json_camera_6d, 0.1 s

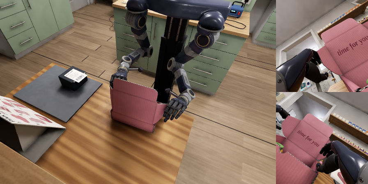R -95 5 871, -13 98 -16, -4 -17 -98, 35, tips 15 24 123, 21 74 126, 4 74 125, -13 75 122, -28 77 109. L 129 115 745, -57 74 -35, 12 49 86, 40, tips 16 -19 124, 21 -74 125, 4 -75 125, -13 -75 121, -28 -77 109. Base. Camera 1609, 4 -68 -73
{"right": {"position": [-0.095, 0.005, 0.871], "rotation": [0.990, 0.123, -0.062, -0.041, -0.169, -0.985], "gripper": 0.035, "thumb": [0.015, 0.024, 0.123], "index": [0.021, 0.074, 0.126], "middle": [0.004, 0.074, 0.125], "ring": [-0.013, 0.075, 0.122], "little": [-0.028, 0.077, 0.109]}, "left": {"position": [0.129, 0.115, 0.745], "rotation": [-0.813, -0.450, 0.370, 0.119, 0.494, 0.861], "gripper": 0.040, "thumb": [0.016, -0.019, 0.124], "index": [0.021, -0.074, 0.125], "middle": [0.004, -0.075, 0.125], "ring": [-0.013, -0.075, 0.121], "little": [-0.028, -0.077, 0.109]}, "base": [0.000, 0.000, 0.000]}

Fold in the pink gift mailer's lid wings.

{"right": {"position": [-0.094, 0.013, 0.877], "rotation": [0.991, 0.120, -0.062, -0.043, -0.157, -0.987], "gripper": 0.065, "thumb": [0.017, -0.006, 0.122], "index": [0.022, 0.074, 0.126], "middle": [0.004, 0.074, 0.125], "ring": [-0.013, 0.074, 0.122], "little": [-0.028, 0.077, 0.109]}, "left": {"position": [0.117, 0.103, 0.758], "rotation": [-0.813, -0.448, 0.373, 0.123, 0.495, 0.860], "gripper": 0.040, "thumb": [0.015, -0.020, 0.124], "index": [0.021, -0.074, 0.125], "middle": [0.004, -0.075, 0.125], "ring": [-0.013, -0.075, 0.121], "little": [-0.028, -0.077, 0.109]}, "base": [0.000, 0.000, 0.000]}
